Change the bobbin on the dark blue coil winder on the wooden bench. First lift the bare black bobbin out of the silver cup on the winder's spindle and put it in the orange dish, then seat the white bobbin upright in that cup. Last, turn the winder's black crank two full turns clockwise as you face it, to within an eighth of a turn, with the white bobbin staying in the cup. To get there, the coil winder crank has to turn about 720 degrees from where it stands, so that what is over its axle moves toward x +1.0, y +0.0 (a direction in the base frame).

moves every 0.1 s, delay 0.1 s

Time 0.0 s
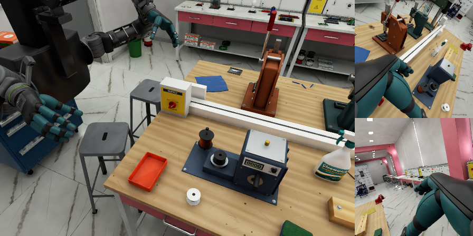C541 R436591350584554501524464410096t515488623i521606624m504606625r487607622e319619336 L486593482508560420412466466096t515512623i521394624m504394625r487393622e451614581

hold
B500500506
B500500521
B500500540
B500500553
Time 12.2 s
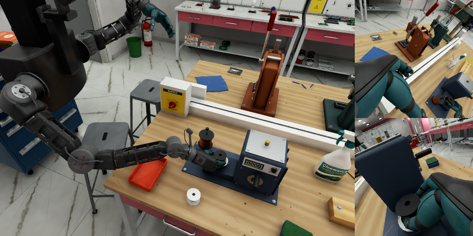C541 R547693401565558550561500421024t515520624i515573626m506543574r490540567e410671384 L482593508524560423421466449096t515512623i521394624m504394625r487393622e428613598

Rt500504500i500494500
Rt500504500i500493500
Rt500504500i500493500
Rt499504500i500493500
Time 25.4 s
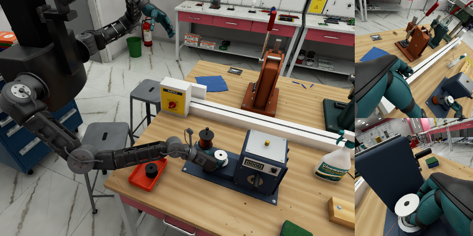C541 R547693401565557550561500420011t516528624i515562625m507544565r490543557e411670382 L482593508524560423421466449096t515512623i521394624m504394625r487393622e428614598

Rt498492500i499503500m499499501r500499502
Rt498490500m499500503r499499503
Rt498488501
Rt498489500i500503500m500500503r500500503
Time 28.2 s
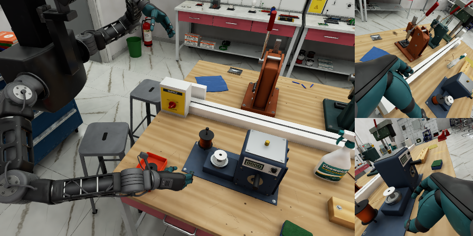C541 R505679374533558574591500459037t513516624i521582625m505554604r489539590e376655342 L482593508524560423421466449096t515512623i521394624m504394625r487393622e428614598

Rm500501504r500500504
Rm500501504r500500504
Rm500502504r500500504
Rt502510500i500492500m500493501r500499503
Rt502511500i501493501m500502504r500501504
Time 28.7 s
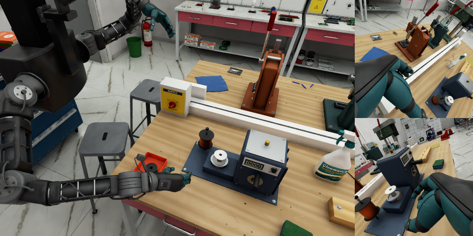C541 R503679373531558576592500462037t513517624i521581625m505556611r489539597e375655342 L482593508524560423421466449096t515512623i521394624m504394625r487393622e428614598

Ri502486498m500504505r500501504
Ri501486497m500507506r500502505
Ri500486497m500505504r500502504
Ri499487495m500504504r500502504
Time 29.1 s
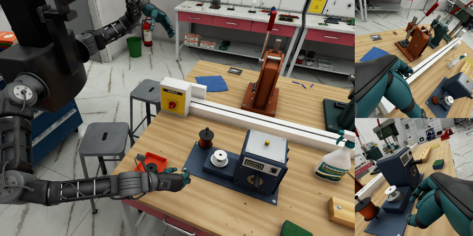C541 R503679373531558576592500462020t515527624i522565623m505559617r489540602e375655342 L482593508524560423421466449096t515512623i521394624m504394625r487393622e428614598

Ri499487495m500503504r500502504
Ri499487494m500503503r500501504
Ri499488493m500503503r500501504
Ri499488493m499503503r500502504
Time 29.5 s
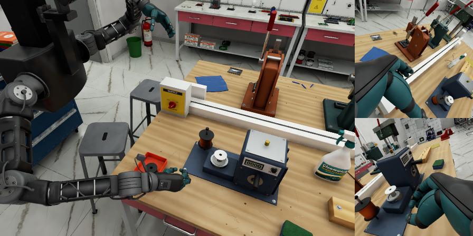C541 R503679373531558576592500462014t515528624i521548617m505563621r489542607e375655342 L482593508524560423421466449096t515512623i521394624m504394625r487393622e428614598

Ri499489492m499503503r500502504
Ri499492493m500502503r499502504
Ri500495494r499502504
Ri499497495r499503504
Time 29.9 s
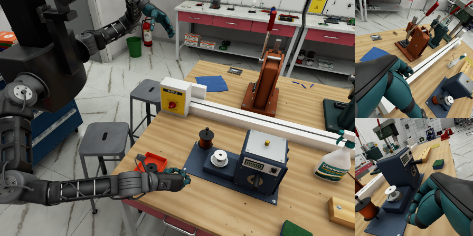C541 R503679373531558576592500462009t515527624i520536607m504567625r489545613e375655342 L482593508524560423421466449096t515512623i521394624m504394625r487393622e428614598

Ri500498495r500503503 B506499500
Ri500498495 B517496500
Ri500498496 B530493500
B542492500
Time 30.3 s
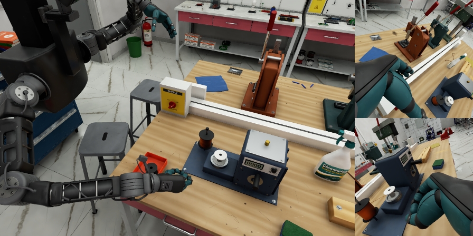C541 R506679372531557576592500462009t515527624i520534602m504567626r489548616e378655340 L485593507524560423421466449096t515512623i521394624m504394625r487393622e430614597

B551490500
B558488500
B563487501
B565486501
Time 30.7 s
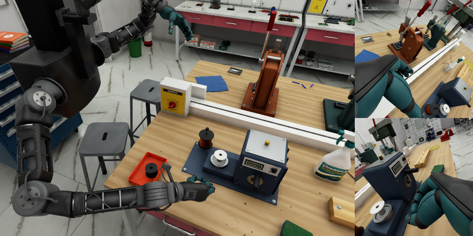C541 R528679363531558576592500462009t515527624i520533601m504567626r489548616e396655333 L506593498524560423421466449096t515512623i521394624m504394625r487393622e449614589

B564486500
B561488500
B556489500
B548490501
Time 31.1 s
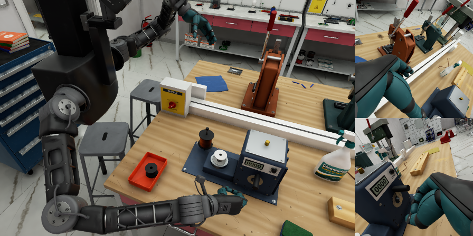C541 R553678352531558576592500462009t515527624i520533601m504567626r489548616e422655322 L531593487524560423421466449096t515512623i521394624m504394625r487393622e474614578

B538492500
B527494500
B515497500
hold
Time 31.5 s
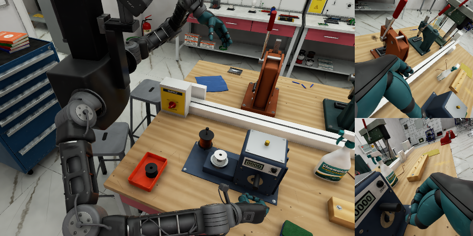C541 R568678346531558576592500462009t515527624i520533601m504567626r489548616e438655315 L546593481524560423421466449096t515512623i521394624m504394625r487393622e490614571

hold
hold
hold
hold
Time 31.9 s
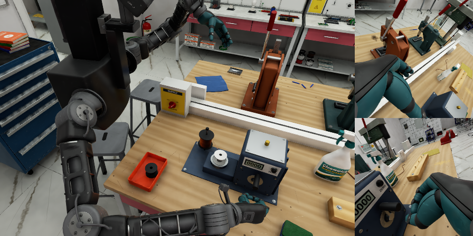C541 R567679347531558576592500462009t515527624i520533601m504567626r489548616e439655315 L545593481524560423421466449096t515512623i521394624m504394625r487393622e491614571

hold
hold
hold
hold
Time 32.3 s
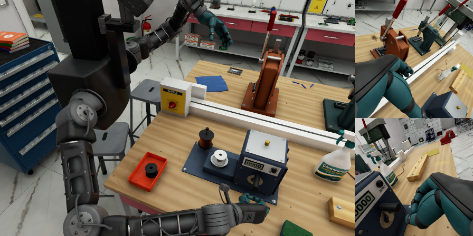C541 R567679347531558576592500462009t515527624i520533601m504567626r489548616e439655315 L545593481524560423421466449096t515512623i521394624m504394625r487393622e491614571

R504499508
R507499517500501500500
R509499523
R510499523
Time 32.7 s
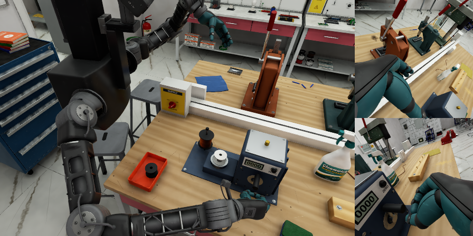C541 R569678351532558575592500461009t515527624i520533601m504567626r489548616e441655315 L545593481524560423421466449096t515512623i521394624m504394625r487393622e491614571

R510499523
R509499521
R507500517
R505500512
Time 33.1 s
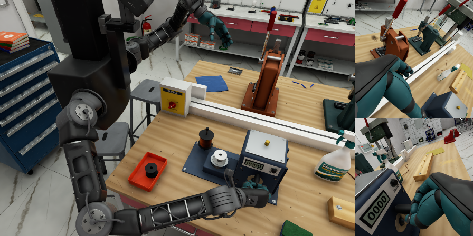C541 R573678360532558575592500461009t515527624i520533601m504567626r489548616e445657318 L546593481524560423421466449096t515512623i521394624m504394625r487393622e491614571

R503500507
Rr500499500
hold
Rr499499500
R500500499
R504500498
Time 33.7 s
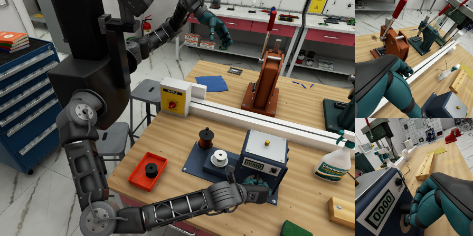C541 R574678363532557575592500461009t515527624i520533601m504567626r488548617e447657319 L545593481524560423421466449096t515512623i521394624m504394625r487393622e491614571

R509501496
R515503494r501500500
R520507491t500504500
R523516490t500506500
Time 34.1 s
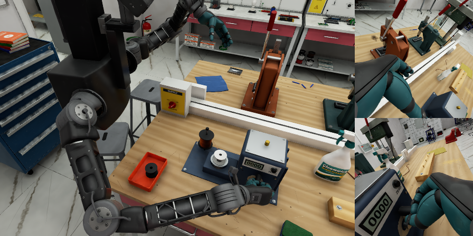C541 R577679361532557575592500461011t515524624i520532600m504567626r488547616e450658321 L545593481524560423421466449096t515512623i521394624m504394625r487393622e491614571

R522526491t499508500
R514534495t498509500
R505537499500501500500t498507500
R494536502t499504500e495511505
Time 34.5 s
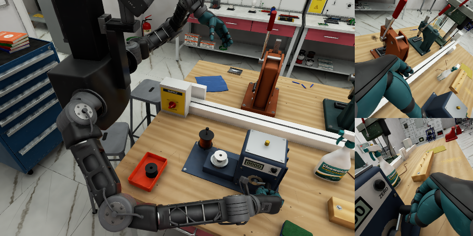C541 R586688358531557576592500462008t515527625i520534601m504567626r489547616e457661327 L546593481524560423421466449096t515512623i521394624m504394625r487393622e491614571

R485533506t501501499e487510499
R476526509t501501499
R470519512t501501499i500497498
R467507514t500501499i499497497
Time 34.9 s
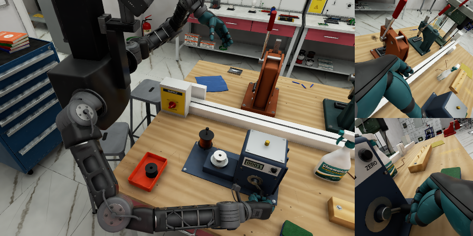C541 R581701360532558575592500461009t515527625i520534601m504567626r489547616e453666328 L546593481524560423421466449096t515512623i521394624m504394625r487393622e491613571

R466498515i499496497r500501500
R469485514i499497497
R475473511i500499499m500497498r500499499
R485465507i501500500m500495497r500497498
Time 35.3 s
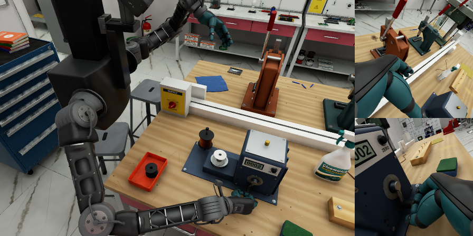C541 R567702366532558575592500461010t514526625i519532600m504569626r488549617e441665321 L545593481524560423421466449096t515512623i521394624m504394625r487393622e491614571

R492463503m500497498r500496497
R502462498m500501500r501495497
R512464494m500502501
R521470490r501499500
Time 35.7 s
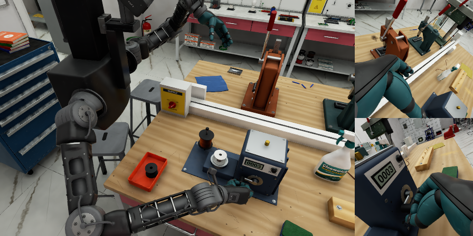C541 R563687368532557575592500460008t515526625i520532601m504565624r488546615e437660317 L545593481524560423421466449096t515512623i521394624m504394625r487393622e491613571

R528477488m500501501r501503502
R533488487i499500500r500506504
R534498486r500507504
R532509486r498506502e527502515
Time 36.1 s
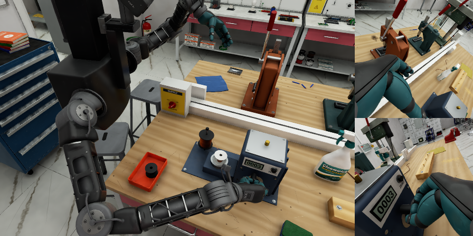C541 R573678363532557576592500461010t515526625i520532601m504568625r489548617e446659319 L545593481524560423421466449096t515512623i521394624m504394625r487393622e491613571

R528521488t500507499r499500499e524504516
R521530491t500508499r500496498
R513536495i501500499
R502538499t499506500r500497499
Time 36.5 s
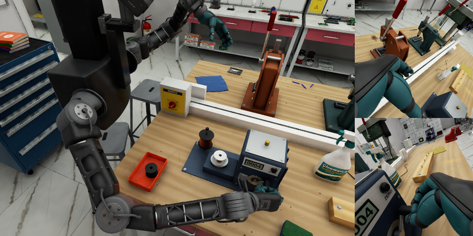C541 R585685358532557576592500461009t515527625i519533601m504568625r488551618e457661326 L546593481524560423421466449096t515512623i521394624m504394625r487393622e491613571

R492536503t499503499
R482532507t500501499
R475525511t500500499i499498498
R469516513i499497498
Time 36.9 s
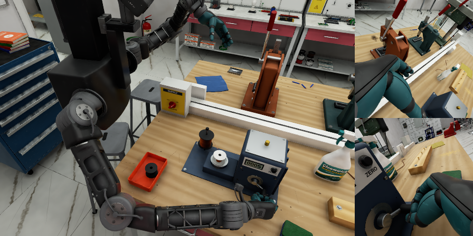C541 R583699359532557575592500461008t515528624i520534601m504568625r488548617e454666329 L546593481524560423421466449096t515512623i521394624m504394625r487393622e491613571

R466506514i499496498
R467495514i499495498e472492481
R470483513t500501500i500498499m500497499r501499499
R478469510i500500499m501494498r501497498
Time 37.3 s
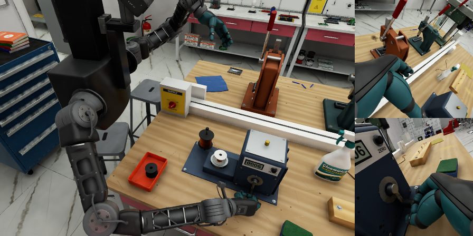C541 R569704365532558575592500461010t515526624i519531600m504570626r488549617e443667323 L545593481524560423421466449096t515512623i521394624m504394625r487393622e491614571

R487460506i500501500m501491496r501497497
R496462502i500501500m501494497r501496497
R503464498m500501500
R514466494m500506503r500500499
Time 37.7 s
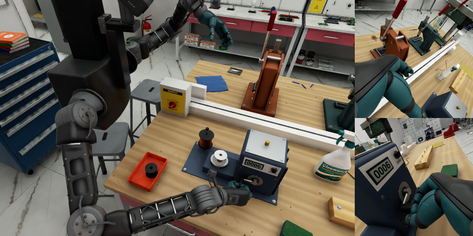C541 R563690368532557575592500460007t515526624i519532601m504563623r489546615e437662318 L545593481524560423421466449096t515512623i521394624m504394625r487393622e491613571

R521472490m499509504r499503502
R525481489i501499499m499506502r498505503
R524490490m499500500r497505504
R518497493m500497499r498504503
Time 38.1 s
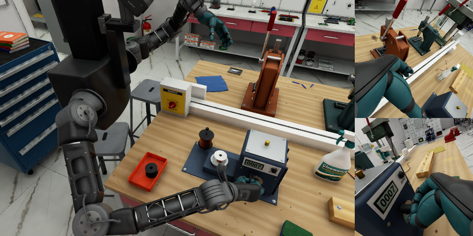C541 R570679364532557575592500461011t515526624i519533601m504571627r488549617e443659318 L545593481524560423421466449096t515512623i521394624m504394625r487393622e491613571

R512501495t501505499r500500501
R507503497t500508499i499500500m501498499r502497498
Rt499509499
Rt498509500
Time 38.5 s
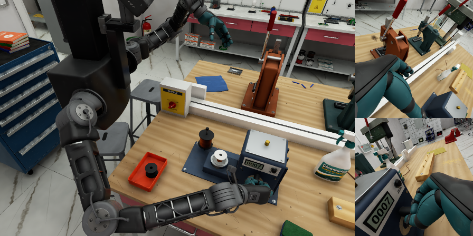C541 R575678362532557575592500461010t516525625i520532600m504568626r487550619e448660321 L545593481524560423421466449096t515512623i521394624m504394625r487393622e491613571

Rt497508500r500499499
Rt497507500
R500500498t498504500
R497500491t499501500
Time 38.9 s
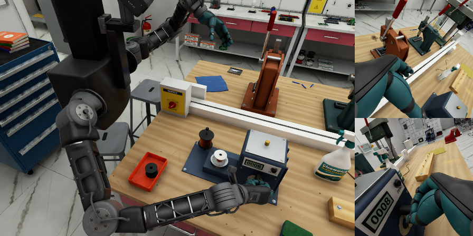C541 R576678362532557575592500461009t513527626i519534601m504568625r488548617e448660321 L545593481524560423421466449096t515512623i521394624m504394625r487393622e491613571

R493500483t501499499
R490500476t502498498
R488500473t503499498
R489500475t502502499
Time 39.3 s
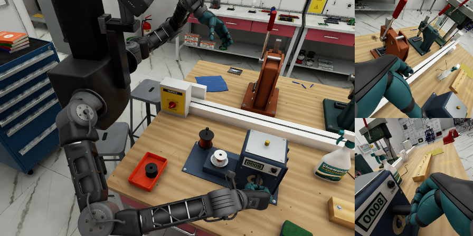C541 R573678356532557575592500461010t514525625i519533601m504568625r488548616e445659319 L545593481524560423421466449096t515512623i521394624m504394625r487393622e491613571

R491500478e490494493
R495500487t500502500
hold
hold
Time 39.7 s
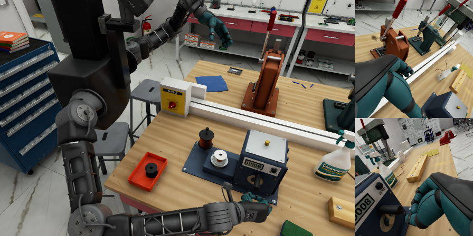C541 R569678347532558575592500461009t515526624i519532600m504568625r488548616e441657316 L545593481524560423421466449096t515512623i521394624m504394625r487393622e491613571

R500500501
hold
hold
R494495494t500488500i498539525m501476472r502487473
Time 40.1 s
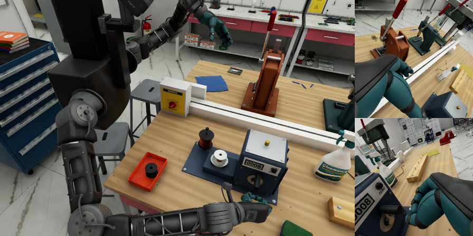C541 R569678347532557575592500461009t515526624i519532600m504568625r488548616e441657316 L545593481524560423421466449096t515512623i521394624m504394625r487393622e491613571

R488489488t500477500i498555525m502475452r502491454
R481483482t500467499i497562517m502483458r501495459
R478481480t500472498i496538501m501499480r500503479
R479481480i498518498m500500494
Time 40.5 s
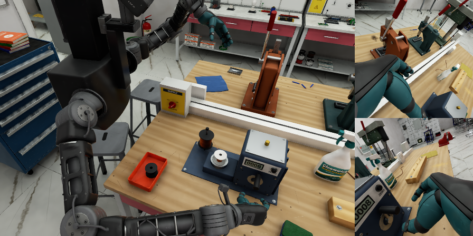C541 R565674343532557575592500460044t515505625i517585626m506543582r490537574e436654313 L545593481524560423421466449096t515512623i521394624m504394625r487393622e491613571

R481484482i499508498m500500496r500502496
R485487485
R489490490
R495495495
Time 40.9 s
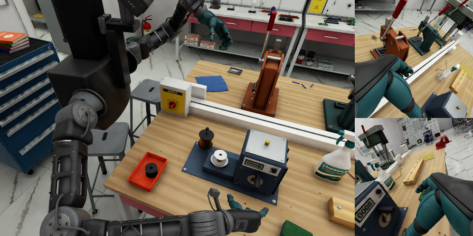C541 R557667335532558575592500460071t515488623i516605624m506543575r490540567e428649310 L545593481524560423421466449096t515512623i521394624m504394625r487393622e491613571

hold
R500500500
hold
hold
